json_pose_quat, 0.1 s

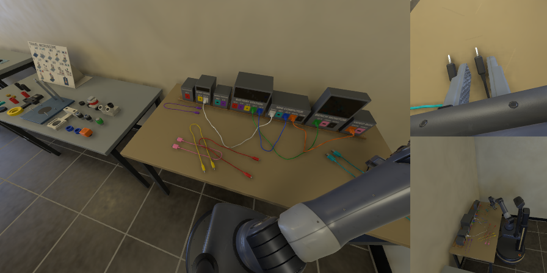R 376 -376 38, -43 27 -86, 54 84 -1, 25. Base. Camera 12 175 593, 58 19 -79, 31 -95 0
{"arm": {"position": [0.376, -0.376, 0.038], "rotation": [0.254, -0.274, -0.925, -0.072], "gripper": 0.025}, "base": [0.000, 0.000, 0.000]}

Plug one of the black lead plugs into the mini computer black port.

{"arm": {"position": [0.375, -0.375, 0.023], "rotation": [0.253, -0.274, -0.925, -0.072]}}
